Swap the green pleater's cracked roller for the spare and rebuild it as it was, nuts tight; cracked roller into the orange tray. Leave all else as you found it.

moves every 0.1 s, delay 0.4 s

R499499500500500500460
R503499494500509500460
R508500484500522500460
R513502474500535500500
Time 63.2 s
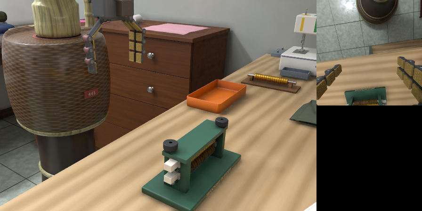C521 R474550436500600500565500576132e433403495

R516504468500545500500
R517503465499549500460
R517502465499550500460
R517502466499551499460
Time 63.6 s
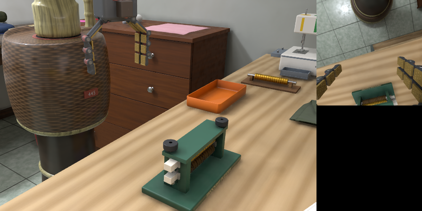C521 R476550432500600500580500560132e435405493

R517503467499551499460
R517503466499550500460
R518502465499550500460
R518503465499551499461
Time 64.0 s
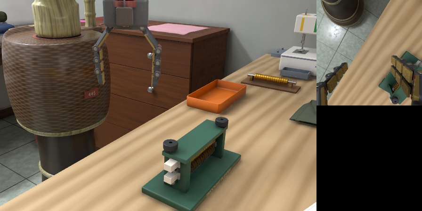C521 R484552417500600500600500491104e441411483

R518502466499551499500
R517502466499551500500
R517502466499551500500
R517503466499551500500
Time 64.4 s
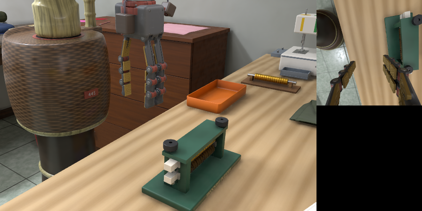C521 R492554401500600500567500425067e446419473

R518503466499551500500
R516503469499545499500
R513502475498536499500
R508500485498523500500
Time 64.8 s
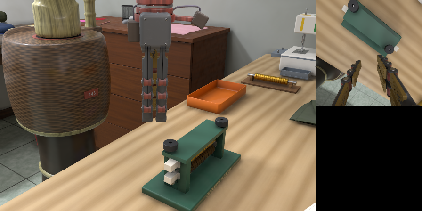C521 R499556386500600501497501400042e451429463

R504497495499510500500
hold
hold
hold
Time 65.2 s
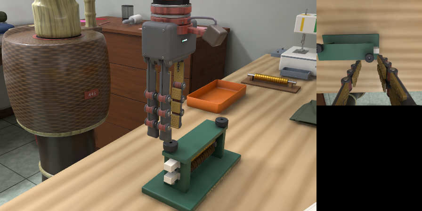C521 R506558373500600500441500420042e455440455

hold
hold
R500498503
R499497503
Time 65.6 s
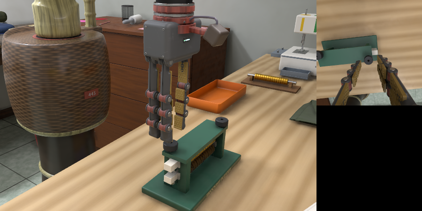C521 R506557373500600500437500422042e456441454

hold
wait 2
R501508502500507500500
R501516503500513500500
R500519503500510500500
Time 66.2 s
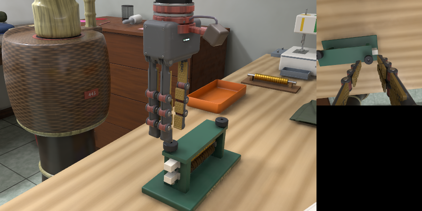C521 R506557373500600500437500422042e456441454

R500513502500504500500
R500505502
hold
R499498501499500500478
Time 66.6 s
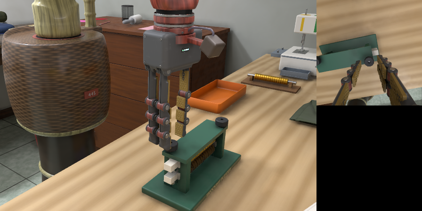C521 R506562373500600500429500430042e457443453

R499498501
R500498502500500500500
hold
hold
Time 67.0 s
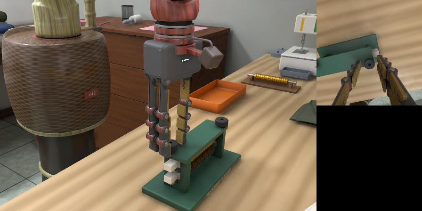C521 R506565373500600500428500431042e457445452

hold
hold
hold
hold
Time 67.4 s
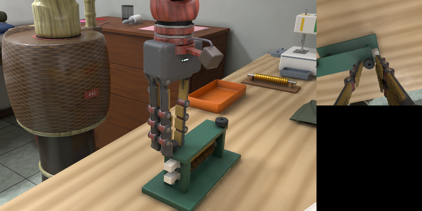C521 R506565374500600500427500431029e457445453

R500498501500500500492
hold
hold
hold
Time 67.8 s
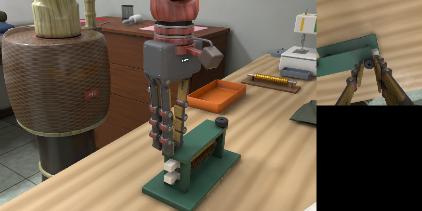C521 R506565373500600500428500431026e457445453

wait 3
R499498501500477500490
R499498501500454499500
R499498502500444499500
R499498502500443499500
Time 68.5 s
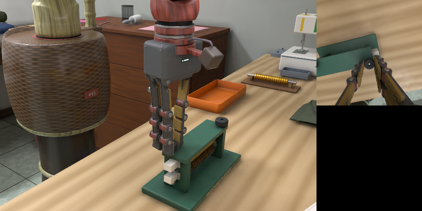C521 R506565373500600500428500431025e457445452

R499498501500443500500
R499498501500443500500
R499498501500443500500
R499498501500443500500
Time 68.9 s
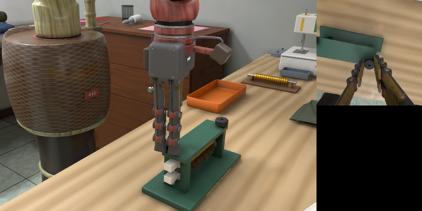C521 R506565373500600500473500404025e457445452

R499498501500443500500
R500498501500444500500
R500498501500444500500
R500498501500443499500
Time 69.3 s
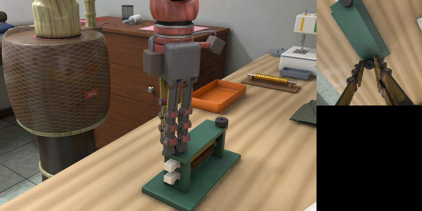C521 R506565373500600500554500416025e457445452

R500498502501443499500
R500498502501443500500
R500498502500443500500
R500498502500443499500
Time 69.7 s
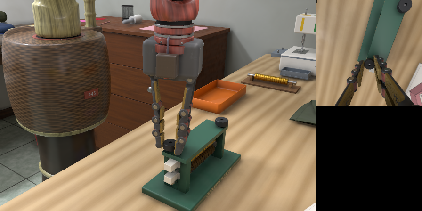C521 R506565373500600500599500483025e457445453

R499498502500443499500
R499498502500444500500
R500498502501444500500
R500497502501443500500
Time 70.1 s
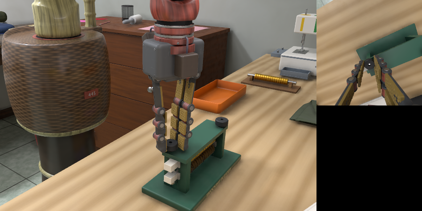C521 R506565373500600500578500562025e457445453

R500497502500443500500
R499497502500443500500
R499497502500443500500
R499497502500443500500
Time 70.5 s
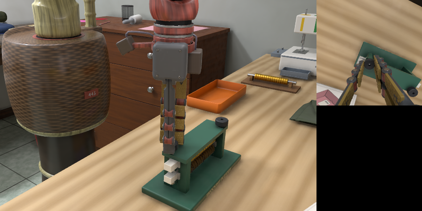C521 R506565373500600500507500600025e457445453

R499497502500443500500
R499497502500444500500
R499497502500444500500
R499497502500447500510
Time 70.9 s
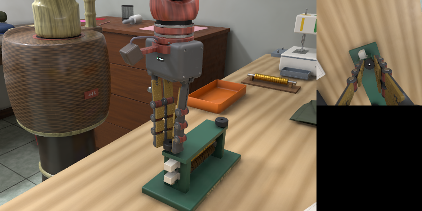C521 R507565373500600500430500571025e457445453

R499497502500464500500
R499497502500488500500
R499498501500519500500
R500498501500543500500
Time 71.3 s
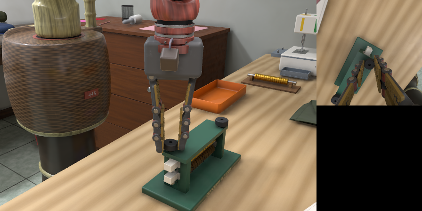C521 R507565373500600500400500496025e457445453

R500499501500554500500
R500498501500557500500
R500498501500557500500
R500498501500557500500
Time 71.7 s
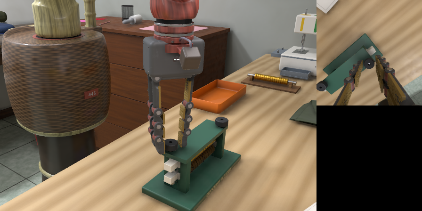C521 R506565373500600500403500477035e457445453

R499498501500557500500
R499498502500556501500
R500498502500556501500
R500498501499557500500
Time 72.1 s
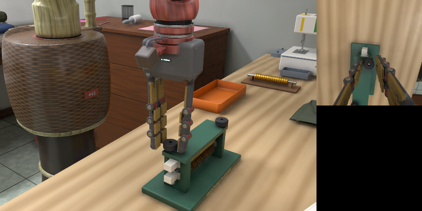C521 R506565373500600500416500555035e457445453

R500498501499557500500
R499497502500557500500
R500498502500557500500
R499498501500556500500
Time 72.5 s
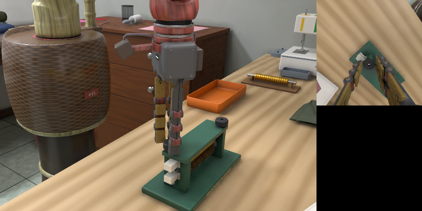C521 R506565373500600500485500599035e457446452

R500498502500556500500
R500498502500557500500
R500498502500557500500
R499498501500557500500
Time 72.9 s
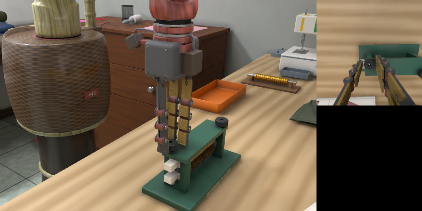C521 R506565373500600500564500577035e457445453

R499498501500556500500
R500498502500556501500
R500498502500557501500
R500498502500557500500
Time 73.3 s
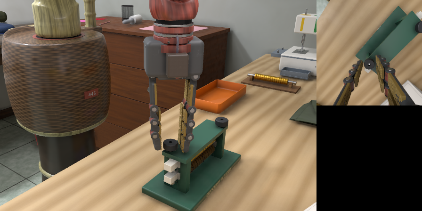C521 R506565373500600500600500504035e457445453

R500498502499557500500
R499498502499557500500
R500498502500556500500
R500498501500556500486
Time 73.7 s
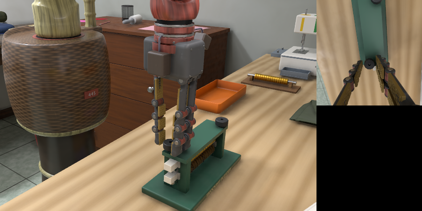C521 R506565373500600500570500429035e457446453

R500498501500557500500
R500498501500553500500
R500498502500533500500
R500498502499512500500
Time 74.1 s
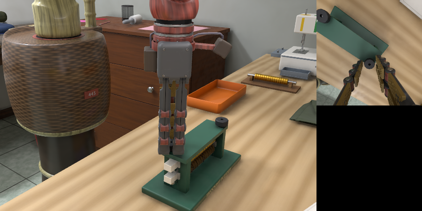C521 R506565374500600500494500400035e457445453

hold
R499498502500500500500
hold
hold
